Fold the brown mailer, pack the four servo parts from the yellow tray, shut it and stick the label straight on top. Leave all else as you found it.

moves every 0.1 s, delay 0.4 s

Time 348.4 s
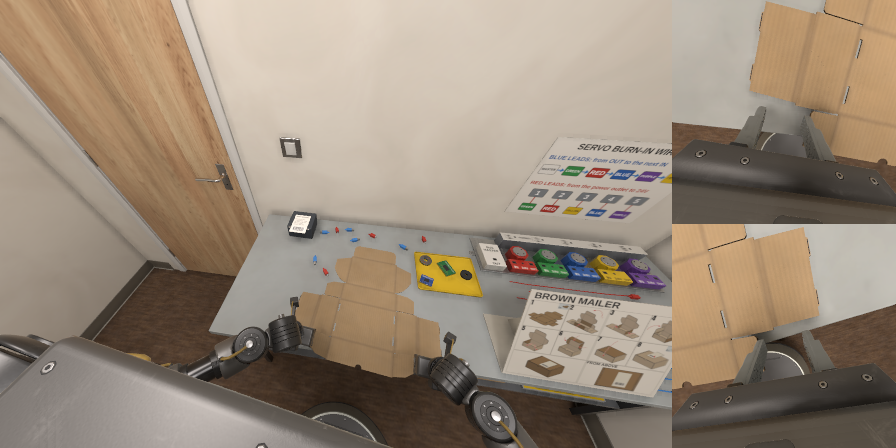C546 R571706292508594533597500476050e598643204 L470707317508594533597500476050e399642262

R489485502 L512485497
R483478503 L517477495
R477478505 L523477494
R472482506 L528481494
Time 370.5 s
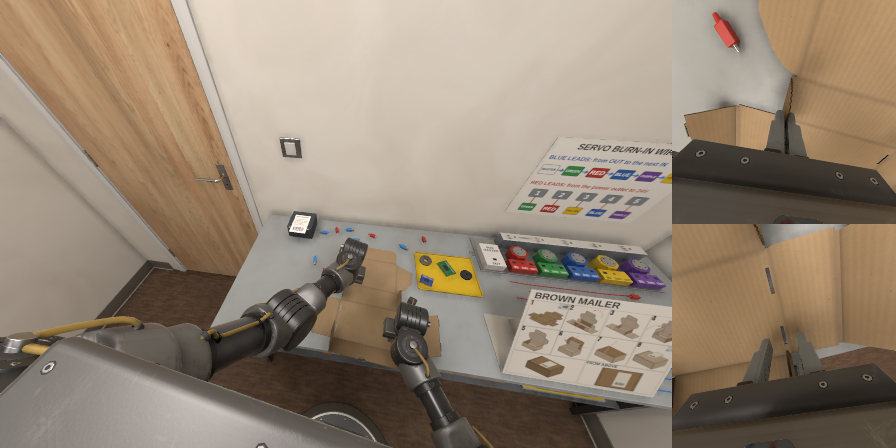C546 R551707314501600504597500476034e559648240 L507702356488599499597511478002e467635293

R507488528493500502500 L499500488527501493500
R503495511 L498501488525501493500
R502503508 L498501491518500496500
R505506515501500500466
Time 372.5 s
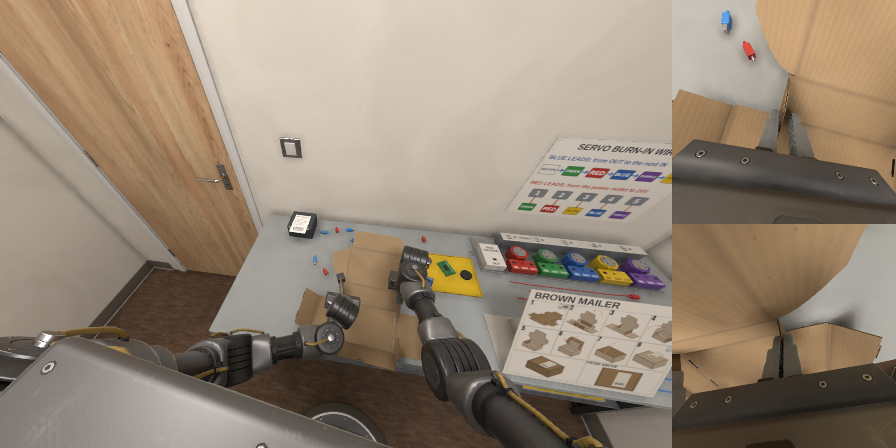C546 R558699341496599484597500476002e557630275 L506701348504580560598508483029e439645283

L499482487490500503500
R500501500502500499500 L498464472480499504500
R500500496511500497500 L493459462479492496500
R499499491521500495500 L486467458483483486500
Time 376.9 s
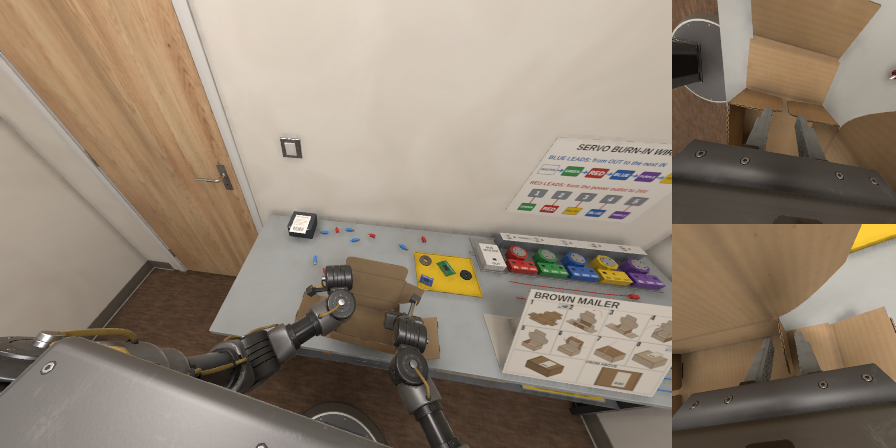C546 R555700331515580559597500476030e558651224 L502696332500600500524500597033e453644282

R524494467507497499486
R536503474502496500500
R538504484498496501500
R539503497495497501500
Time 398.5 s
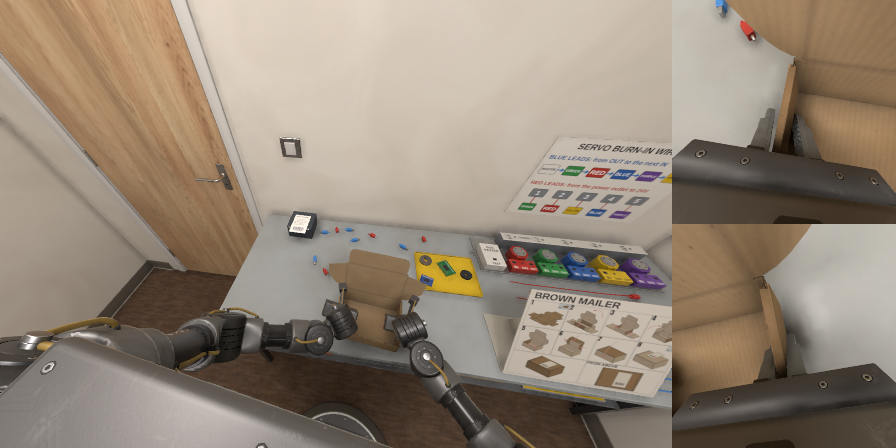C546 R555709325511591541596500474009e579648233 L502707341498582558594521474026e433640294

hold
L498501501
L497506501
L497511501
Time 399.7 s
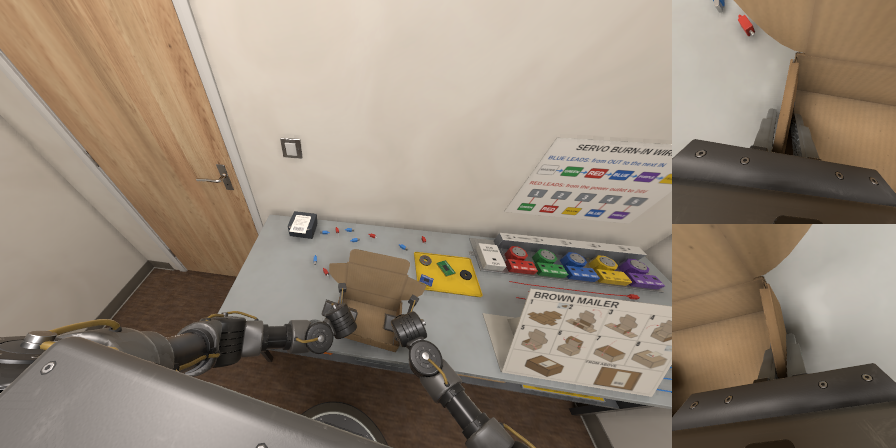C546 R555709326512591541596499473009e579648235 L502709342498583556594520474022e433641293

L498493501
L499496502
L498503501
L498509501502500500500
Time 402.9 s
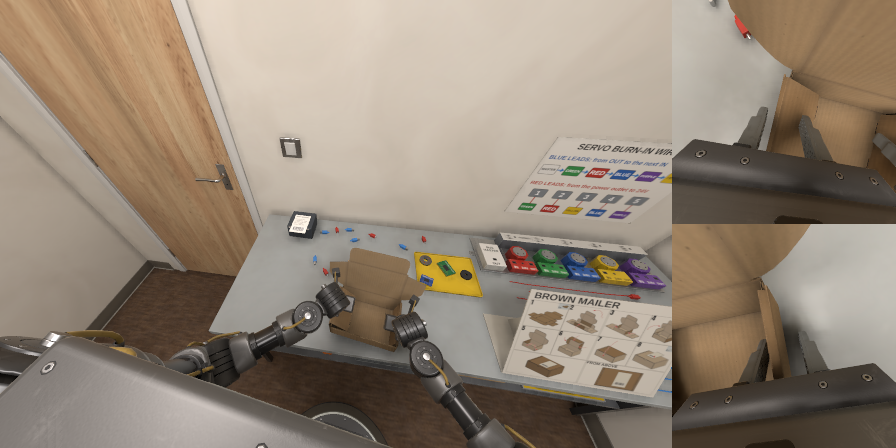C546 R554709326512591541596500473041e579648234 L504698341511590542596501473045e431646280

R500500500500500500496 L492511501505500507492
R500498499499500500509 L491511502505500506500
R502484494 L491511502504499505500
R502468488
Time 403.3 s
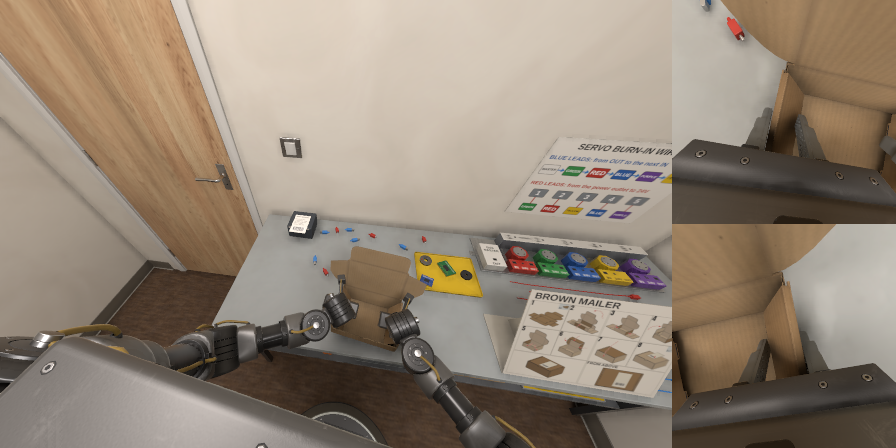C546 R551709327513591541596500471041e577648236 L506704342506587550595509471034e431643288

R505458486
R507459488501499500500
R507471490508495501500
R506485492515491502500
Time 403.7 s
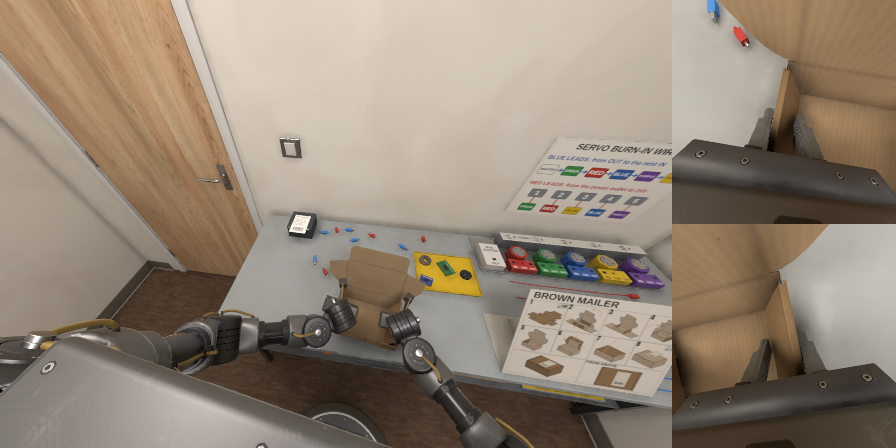C546 R551705326512591540596500471040e580648234 L504705343502583556594516471030e431641294

R508494492519487501500
R511495493519483500500
R514496496518480499500e540484470
R517496499516477498500e545479479
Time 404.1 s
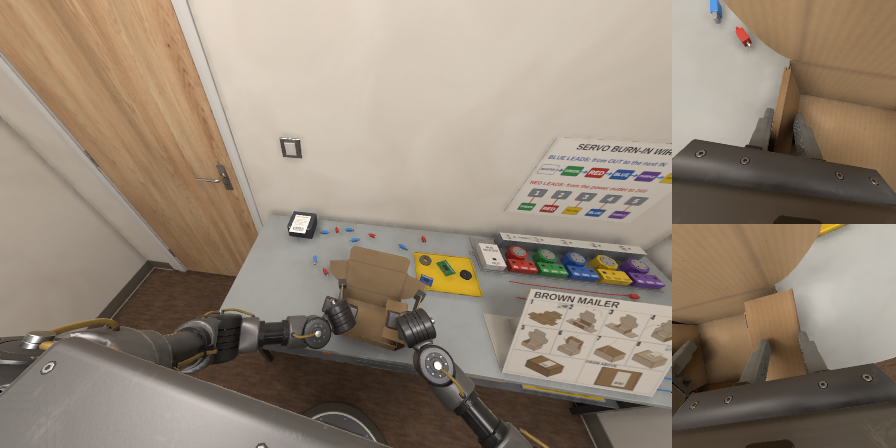C546 R553690320509588547597503476040e590646227 L504705343502583556594517471029e431641294

R521495504513473497500
R524495507510470496500
R526494511508468495500
R526492514505467494500
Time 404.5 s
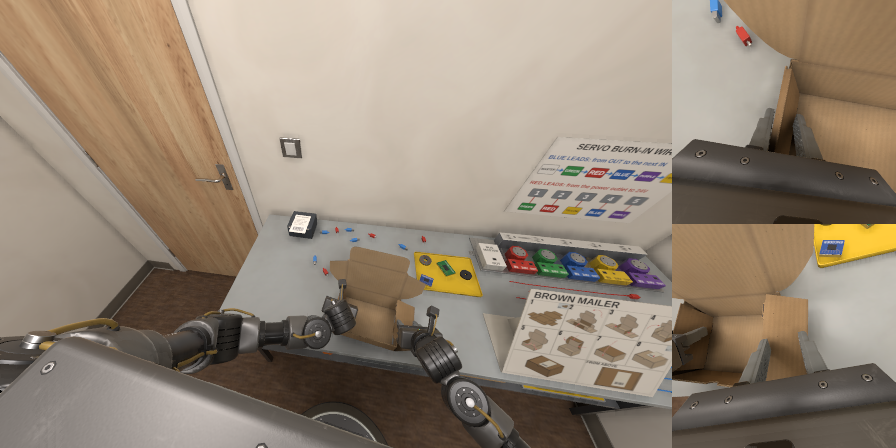C546 R558688318495572569600506502040e606640216 L503706343502583556594517472028e431641294

R524489518501467494500
R521486521498467494500
R516482522494469495500
R511478523491472496500
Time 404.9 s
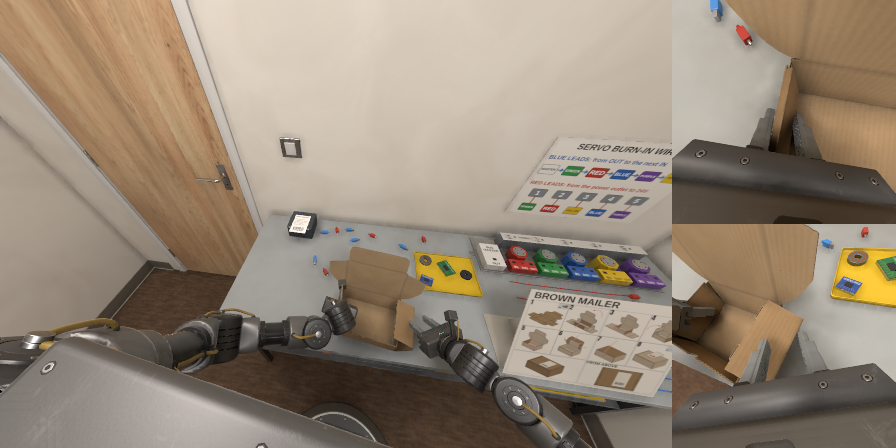C546 R568686321469564571590496543040e625627220 L503706343501583556594518472027e431641294

R506472524489474497500
R501468524487476498500 L498503500
R497464523485479500500
R494464522485482500500e477455574
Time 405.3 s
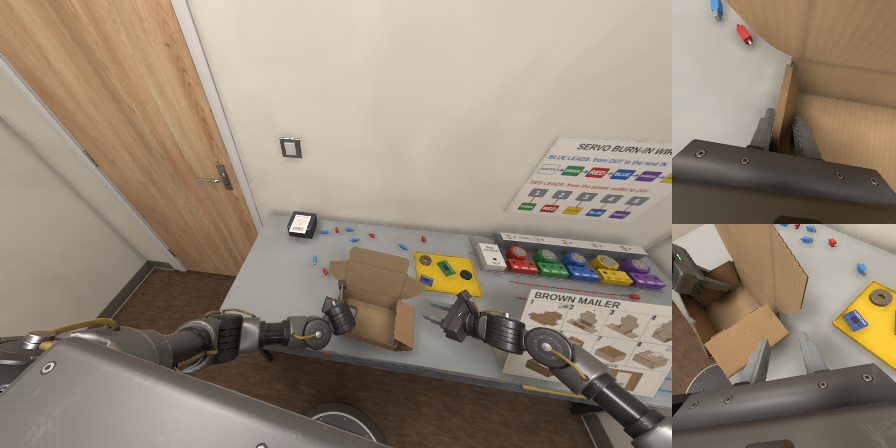C546 R575679328447569549563493578040e633614241 L503706343501583556594518472027e431641294

R495475515490489500500e483465549
Re492483522
hold
hold
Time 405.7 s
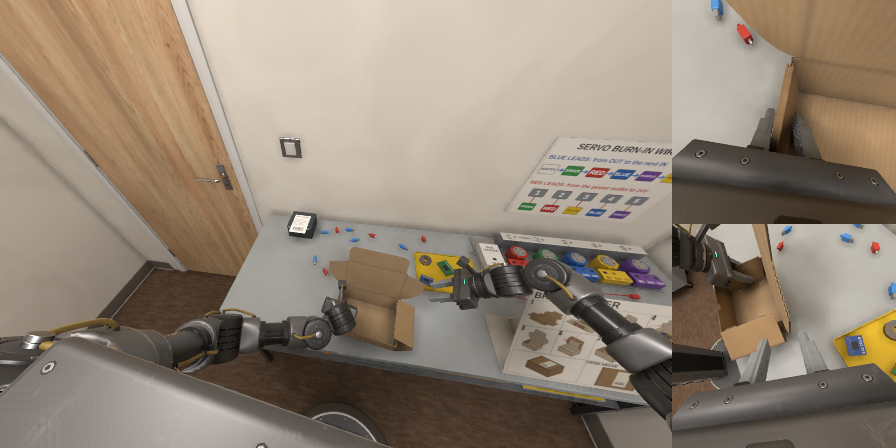C546 R576666337436575518535508593040e628599270 L502707343500583556594519472027e431640294

hold
hold
R499500502
hold
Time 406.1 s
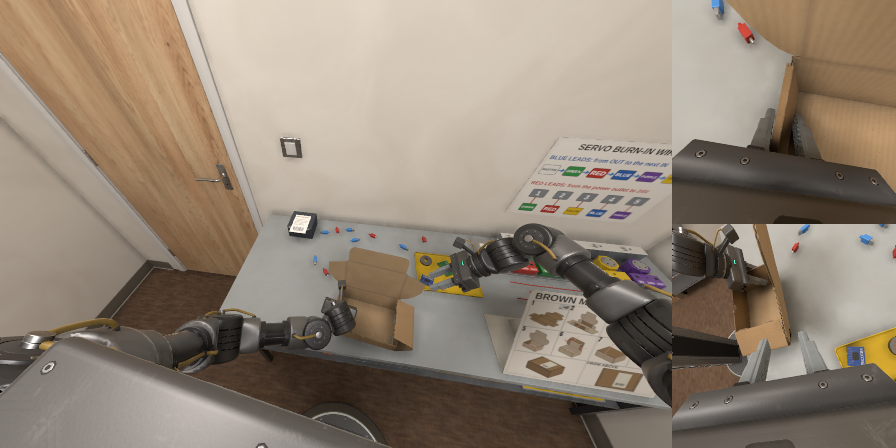C546 R575662340436576509529514595040e627595275 L502707343500583556594519472026e432641293

L500500500
R500500500
hold
hold
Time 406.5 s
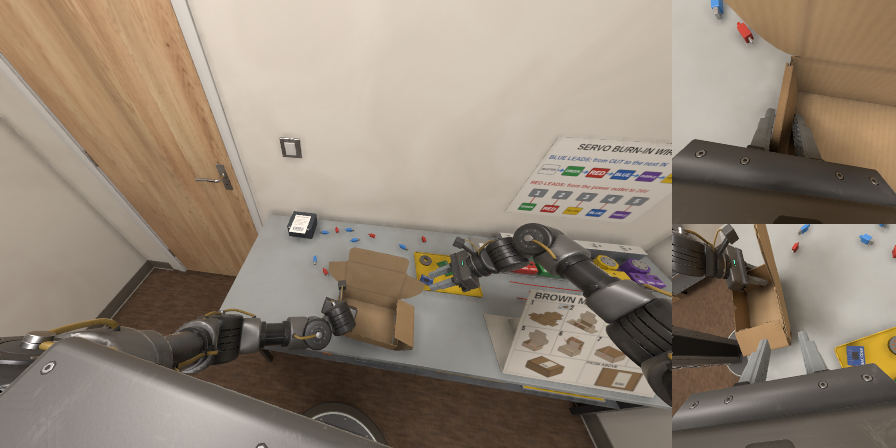C546 R575662340436576509529513595040e627595275 L503707343500583556594519472026e432641293

R491504481500499493509 L498501501501499501493
R481510464500498486500 L496501502502499502500
R471516460500498482500 L496500501502499502500
R464520471500498482500
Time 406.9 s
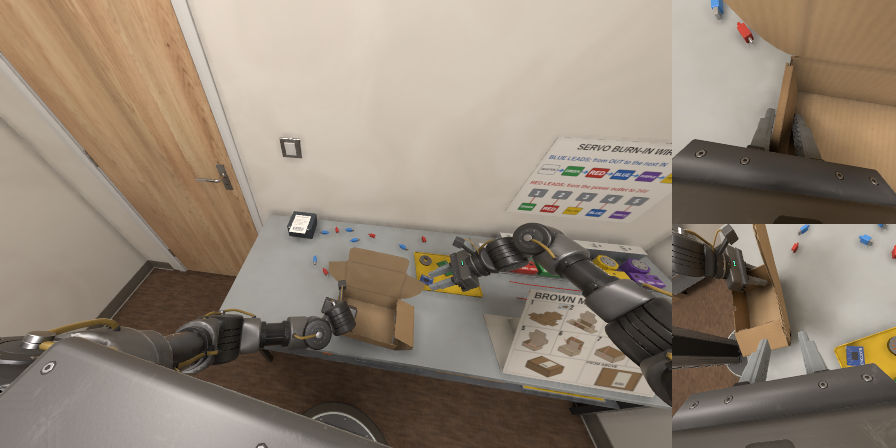C546 R575662340436576509529513595040e626595275 L502707343500583556594519472026e431641293

R457524484499498483500e474509521
R454526495499498483500e463505533
R454526499500498482500e454500540
R458528498500498482500e448499540
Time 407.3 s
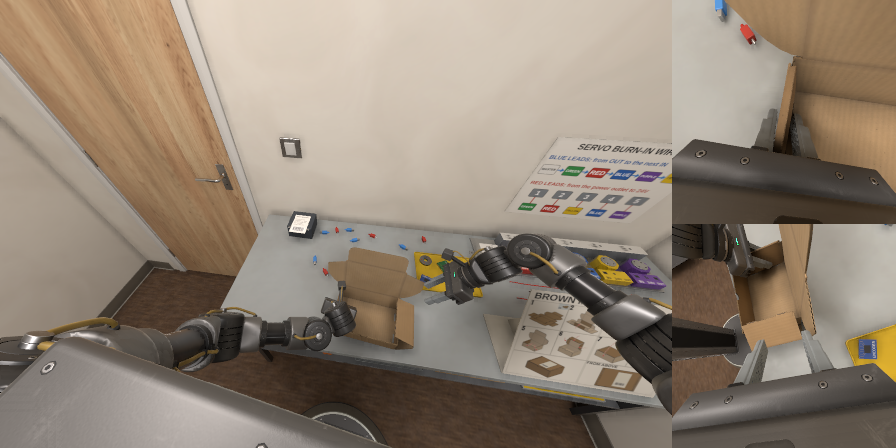C546 R566667328451587508529508595049e626600271 L501707343498582557594521474021e431640295

R476539498498499482500e447505531
R497548497497500483500e455512518
R519535494497500489500e484510502
R530517492499500495500
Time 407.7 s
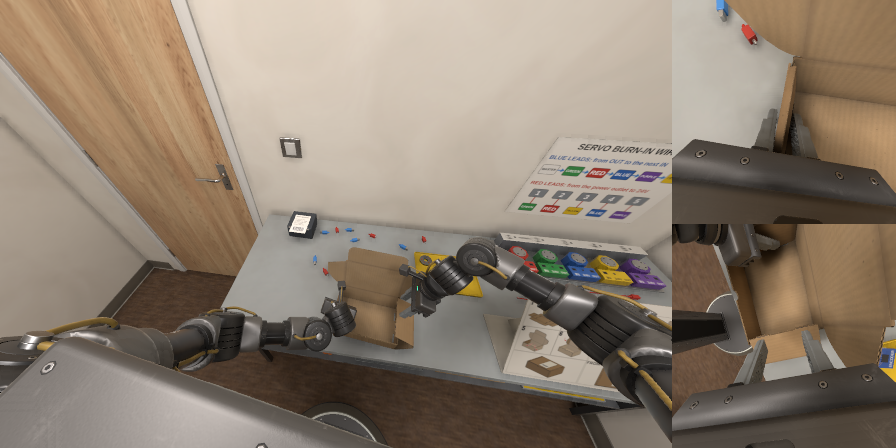C546 R550676325471595506528503596049e615601281 L501708343498582557594521474020e432640294

R525508494
R510510496500500500494
R501509499
R499509500500500500489
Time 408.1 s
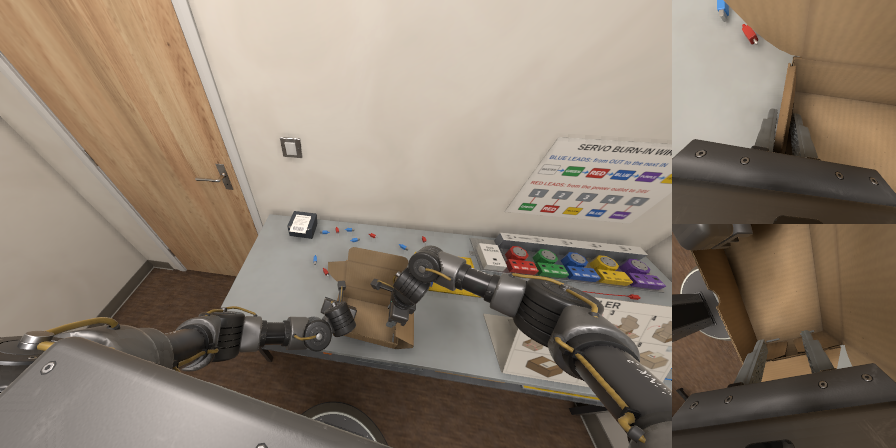C546 R547692324493600502527500596049e599604290 L502707343498582557594521474020e433640294

hold
hold
hold
hold
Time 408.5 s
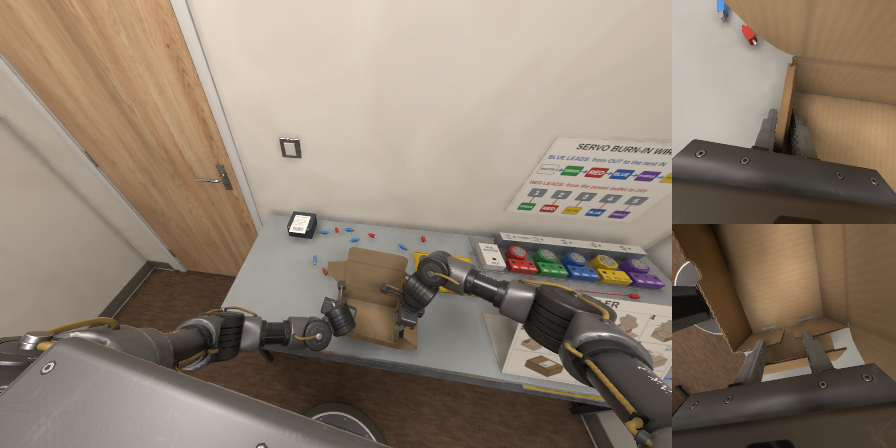C546 R553695323493600501527501596040e602605288 L501707344498582557594521474020e432640295

R500501501500500500500
hold
R500501501
L500500500500500500500
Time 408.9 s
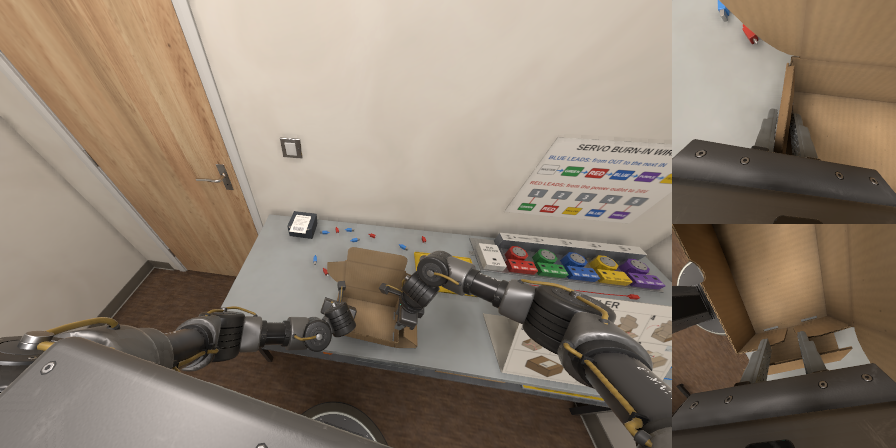C546 R552695323493600500527502596038e602605288 L501707343498582558594521474020e432640295

hold
hold
hold
R501499502501497500510
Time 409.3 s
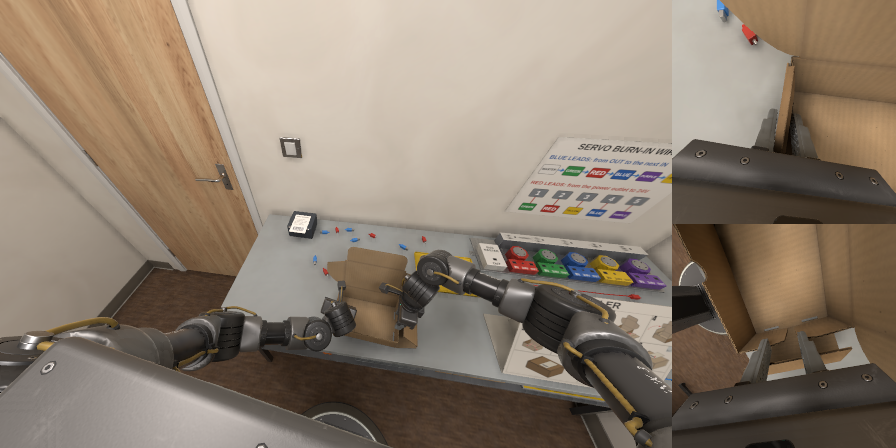C546 R552695322493600500527502596038e602605287 L501707343498582557594521474020e432640294

R501497503502495500500 L500500500
R502498505
R501501506
R501504505
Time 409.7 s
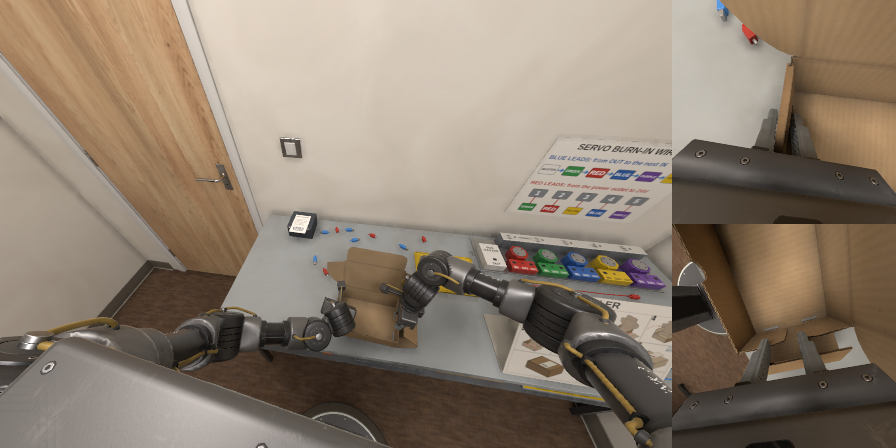C546 R552695322493600500526502597038e602605288 L501707343498582557594520474020e432640295

R500507502500500500495
R500508501
R500510500501500500489
hold
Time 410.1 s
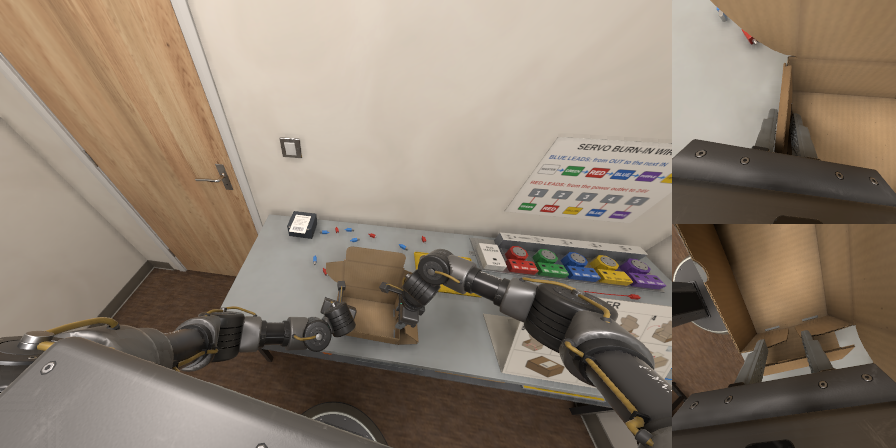C546 R553695324493600501523500597048e602604288 L501707343498582557594521474020e432640295

R501507499
hold
hold
R501505499505495499500 L499500500500494501500
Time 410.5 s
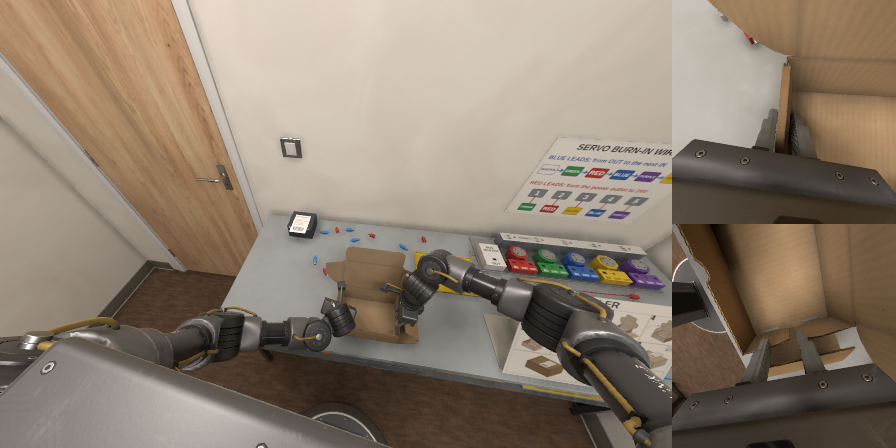C546 R553696325493600502523500597037e602605288 L501708343498582557594521474020e432640295

R501503499510491498500 L499500499500489501500
R502503498510493498500 L499500499500491501500
R503504499506497499508
R503504501503499499500
R503504503501500499516
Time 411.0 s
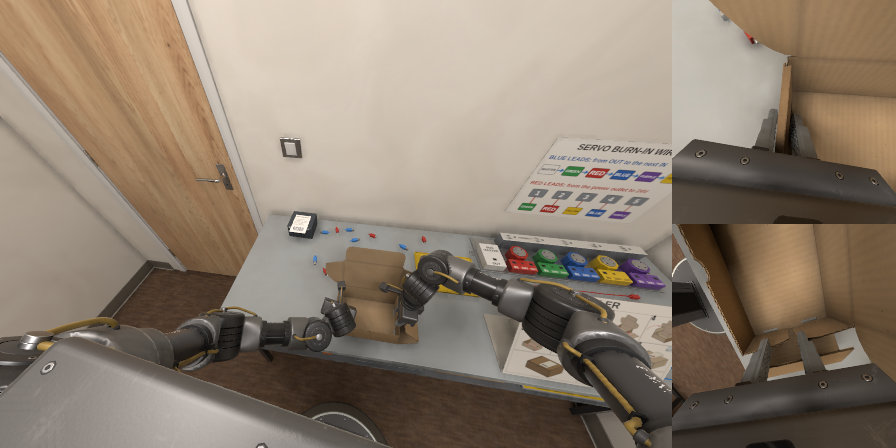C546 R553696325493600504520498598037e602605288 L501707343496582557595521476020e433640295

R503505502
R503505502499500500500
R503507502495501500500
R503508502492502500497
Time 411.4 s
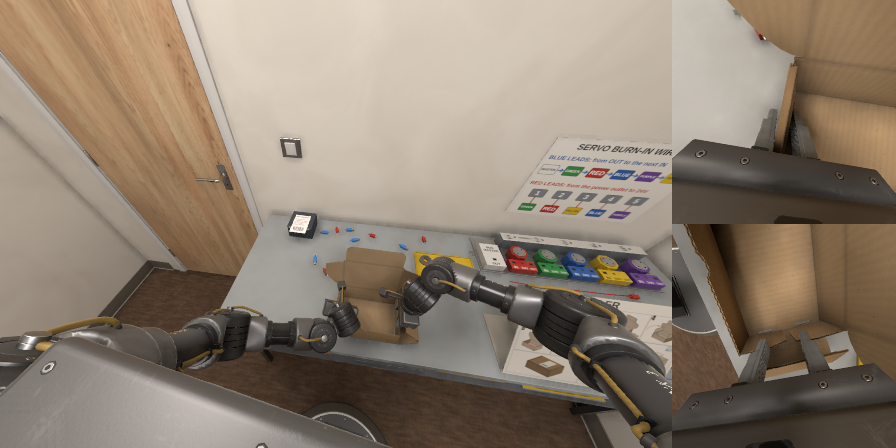C546 R553695326494599513514488598051e605605286 L501707343492582557596521483021e435640295

R503508501492502500500
R502507500495501501500
R502508498495500501495
R502508497495500501500
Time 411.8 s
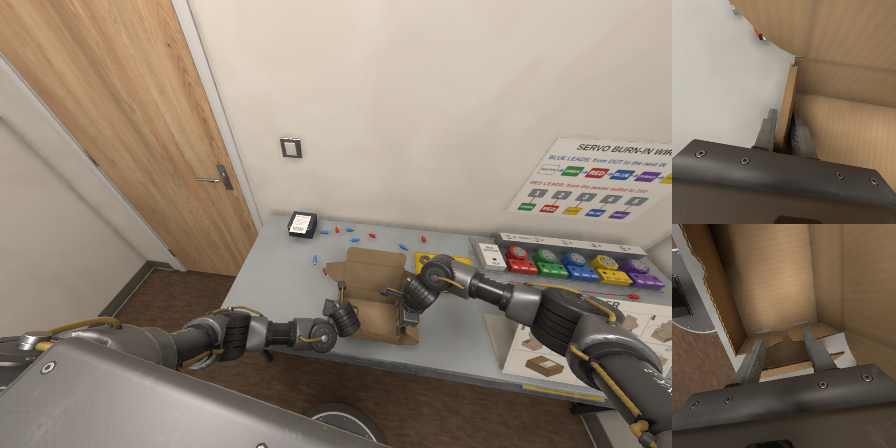C546 R553695327493599508516494599054e602604289 L501707343492582557596521483020e435640296

R501507497
hold
hold
L500506501
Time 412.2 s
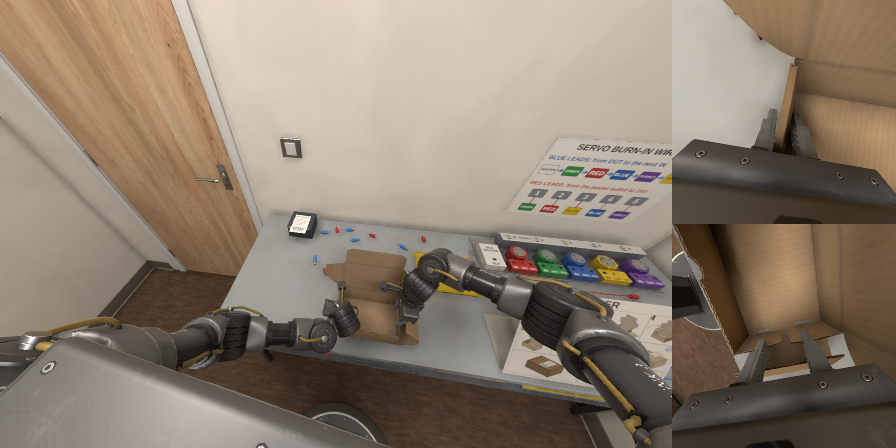C546 R553696327493600501516500599046e601604290 L501707343492582557596521483021e435640296

L499512501
L499516500500500501496
L498519500500500501509
L498517501
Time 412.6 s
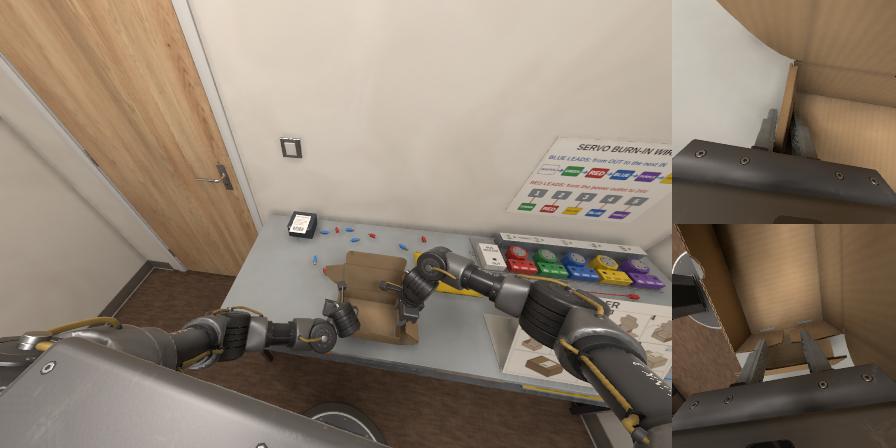C546 R553696327492600500516501599046e601604290 L501707343492582557596521483020e435640295

L498516501502501501500
hold
hold
hold
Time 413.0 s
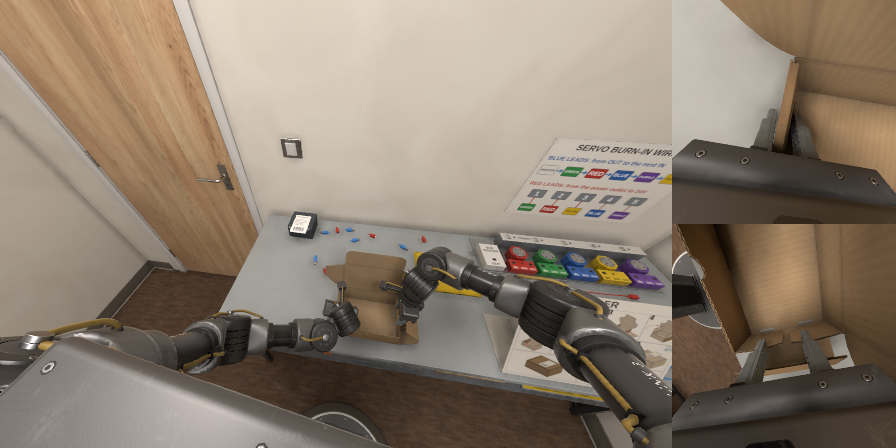C546 R554696328493600500517501599046e601604291 L501710344492583555597520484022e436641294

hold
hold
hold
hold
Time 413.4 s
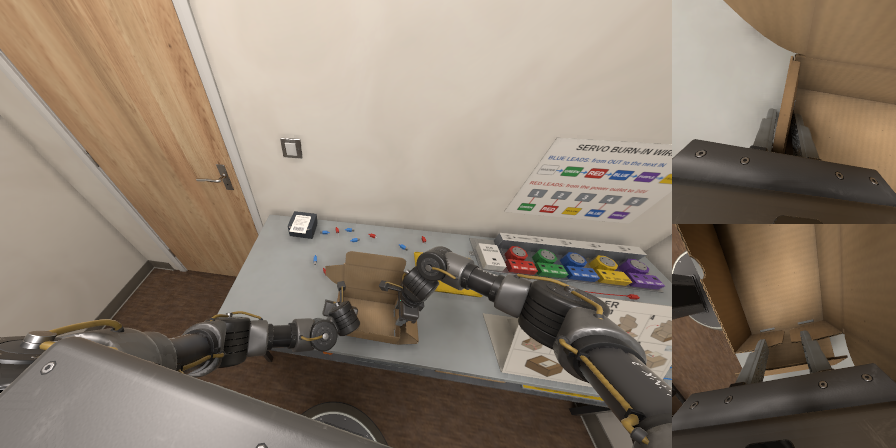C546 R553696327492600500516501599046e600604291 L501710343492584554597520483022e436642293

hold
hold
L501508502499500496510
L503504501494500491508
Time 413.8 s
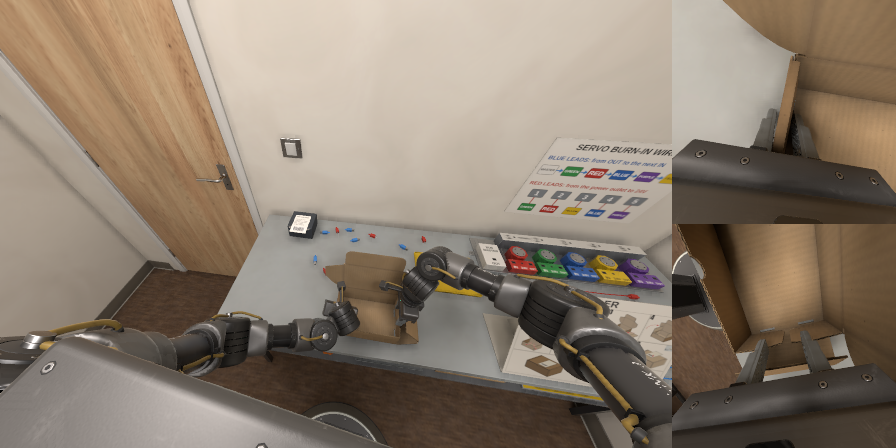C546 R553696327492600500516501599046e600604291 L501710343492584554596520483022e436642293

L505498502492499487500
L505492504492499487478
L503493503495500492500
hold
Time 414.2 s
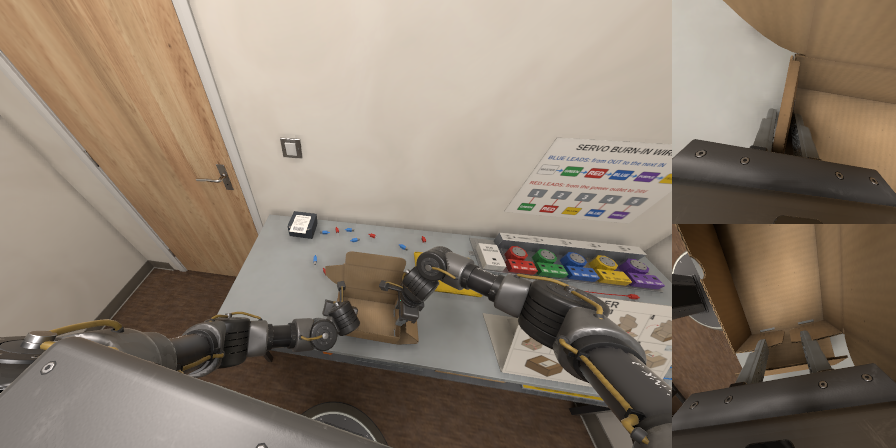C546 R553695327492600500517501599045e600604290 L501710342495586550597516483022e434644289

hold
hold
L501502502
R500503499 L501503502
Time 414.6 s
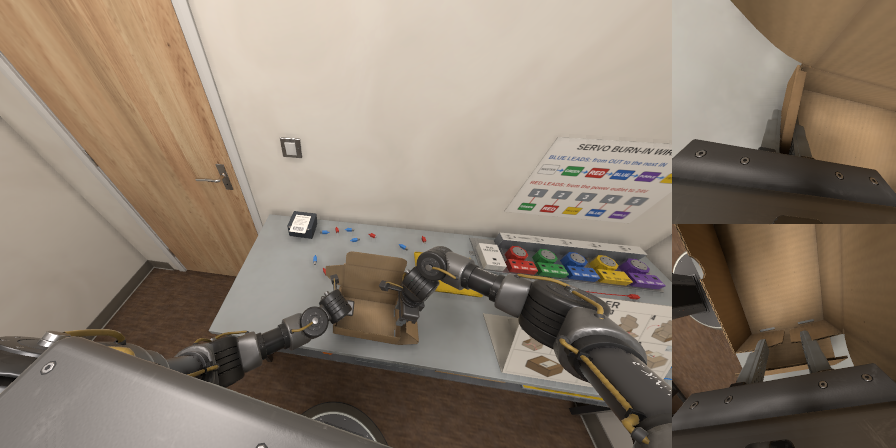C546 R554695327492600500517502599045e601604290 L502708342506591542599501483009e434646280

R499482500 L501503501
R499461501500502501500e512472510
R508461507502512502500e521472505 L499501500500499500500
R519479511504524504500e526487492
R526492512505530506500
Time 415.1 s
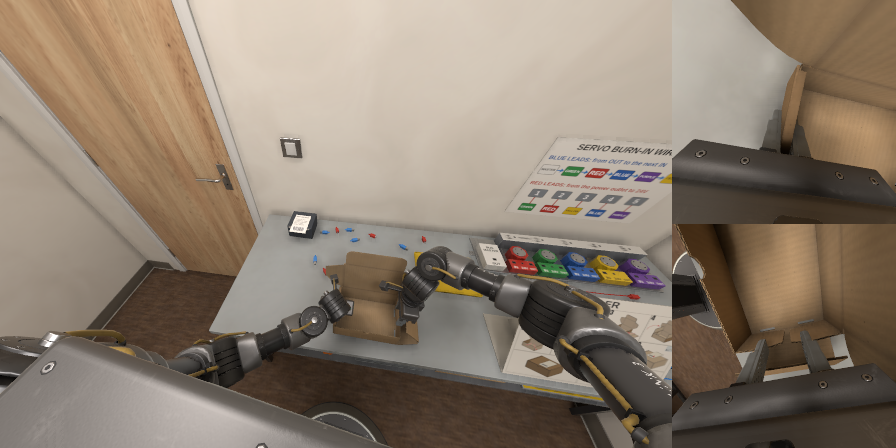C546 R553695326493600499517502599047e601603290 L503709342507591541598501482009e434646280

R529494512506532506533
R530498508506531506500 L501501500
R530500504506531506500
R531503499506531505500
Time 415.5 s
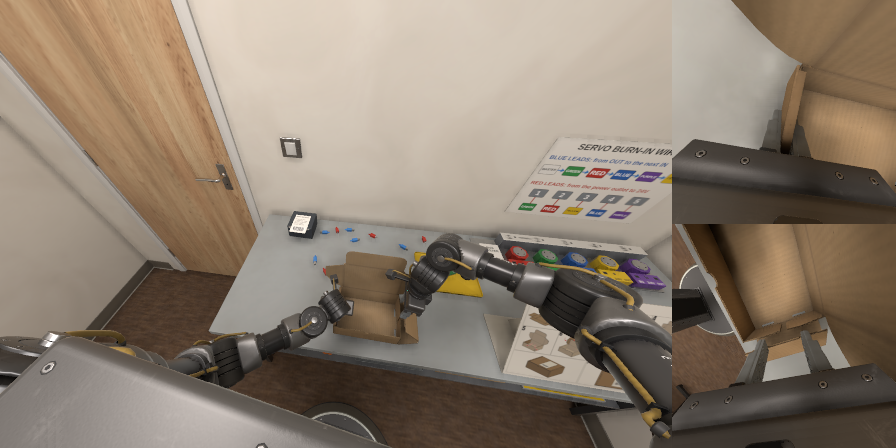C546 R557683329490599504532500595047e608596290 L503709342507591541599500483009e434646279

R531505496506531505500
R529509493506530505500
R526512493506530506500
R521515494506531506500e513513471
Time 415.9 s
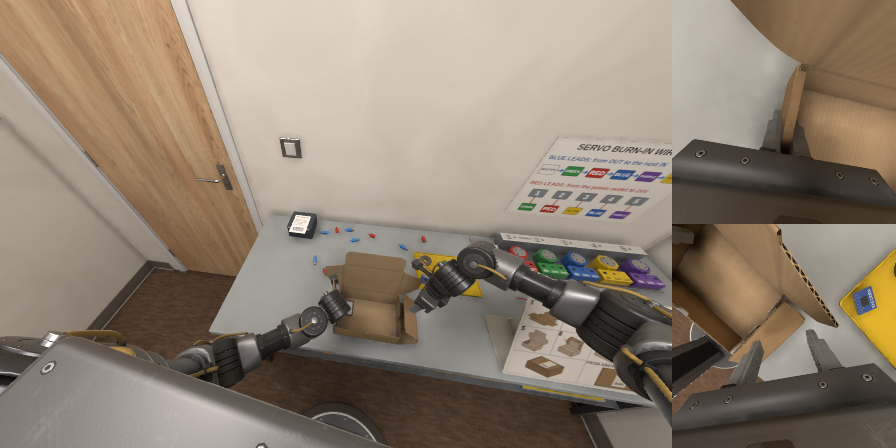C546 R570682332487597519575497566075e623599276 L502709342507591541599500483009e433646279

R516517495506531505500
R509519496506530505500
R505521496506531505500
R501522496506531505500
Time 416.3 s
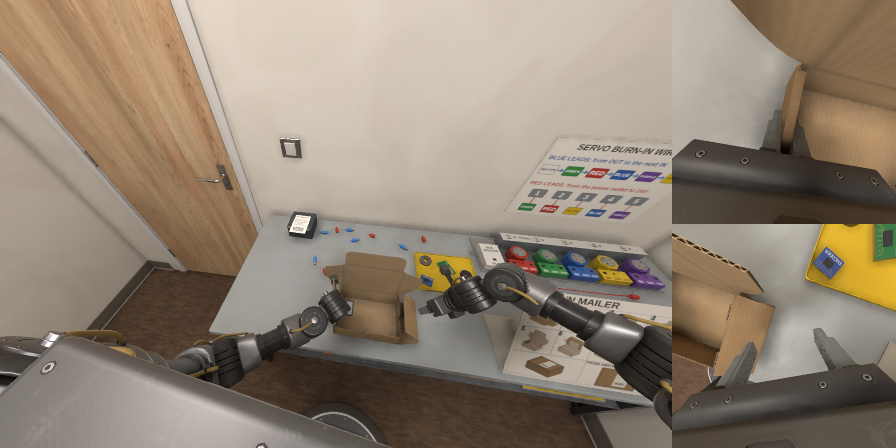C546 R580685330490595531594499533080e629603265 L502709342507591541599500483009e433646279

R497522496506529505500
R490521498504520504500
R483516500502511503500e485514501
R479507500501510505500e487511503
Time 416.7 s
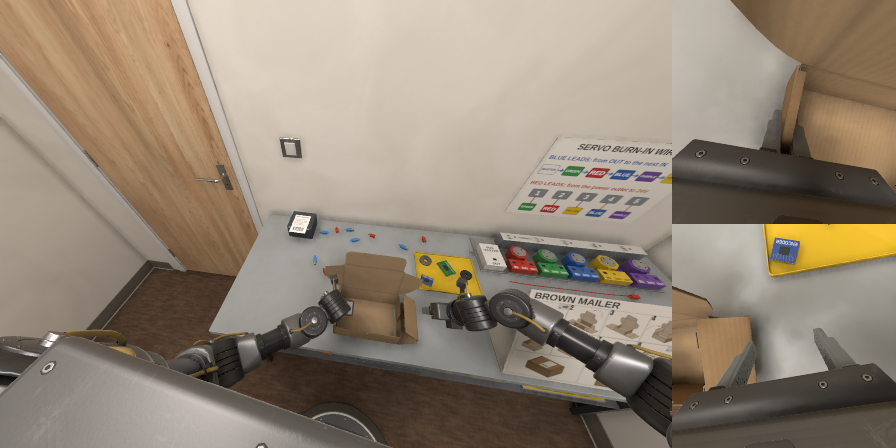C546 R586694328501591542598506483080e629613254 L502709342507591541599500483009e433646279

R476499497501513508500
R471497496501514512500
R472498497501512513500
R482498500501507509500
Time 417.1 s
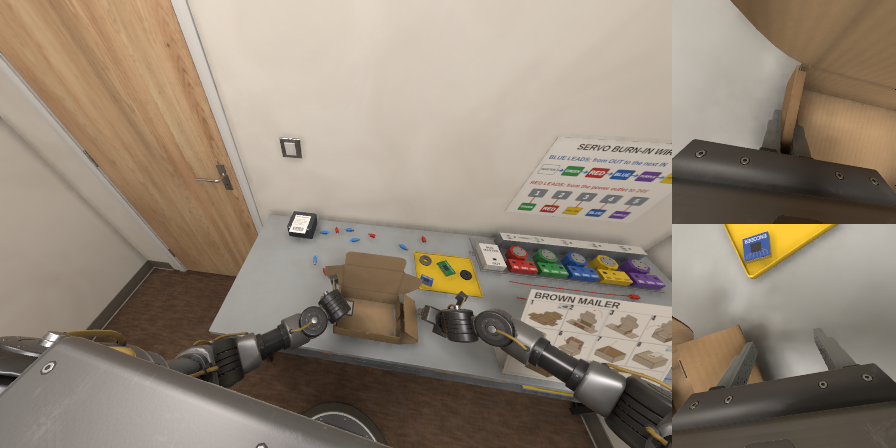C546 R582701327508589545590513458079e623620253 L502709342506591542599501483009e433646280

hold
hold
hold
hold
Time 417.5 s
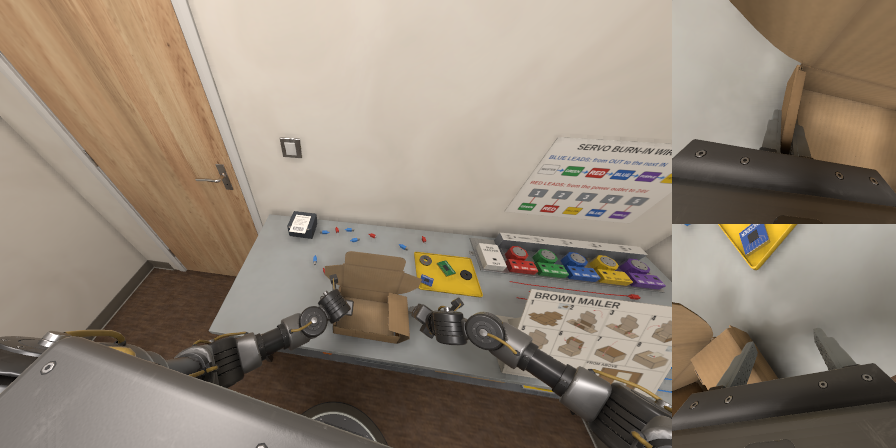C546 R572699326502589546577528442080e620624250 L502709342506591542599501483009e433646280

hold
R500500499
hold
hold
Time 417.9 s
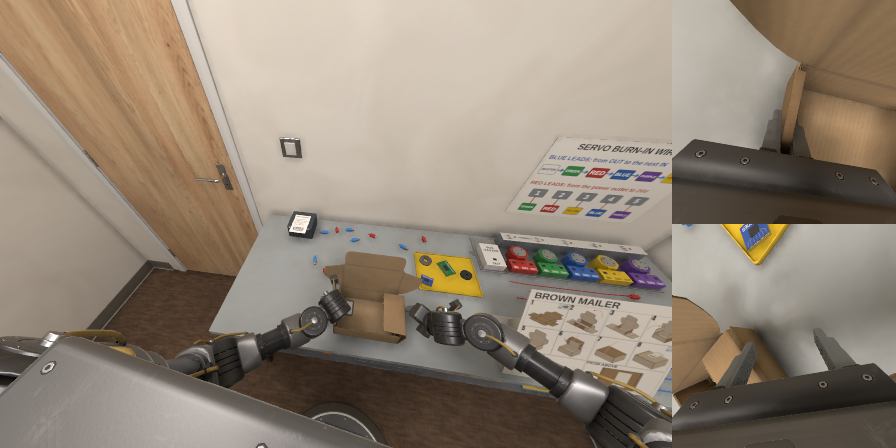C546 R571699326502589546576529442080e619624250 L502709342507591542599501483009e433646280

hold
R493493503500499504500
R486487506501499507500
R481488506501500506500
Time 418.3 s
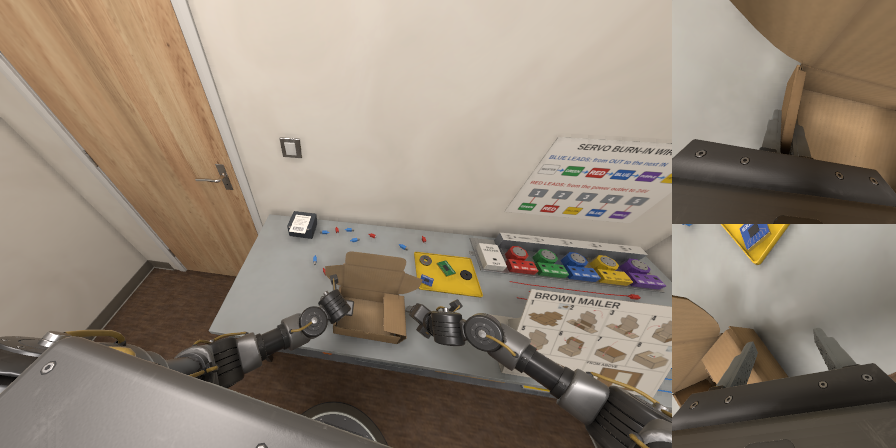C546 R571699326502589546576529442080e620624250 L502709342507591542599501483009e433646280

R480495505500500503485e491502509
R480501508
R480504512500500500478
R477503510
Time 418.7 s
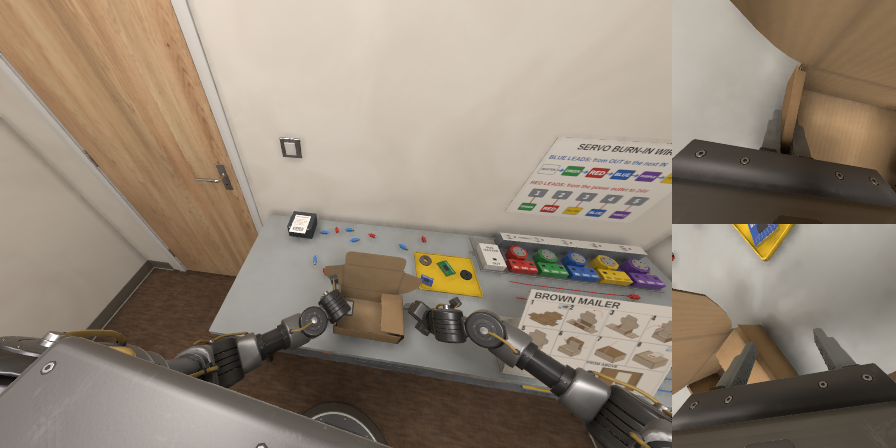C546 R566695328495588547574535443080e619625251 L502709342507591542599500483009e433646280

R476501505500500499488
R482500502500497496500
R491501501500495492500
R497501501499494491500
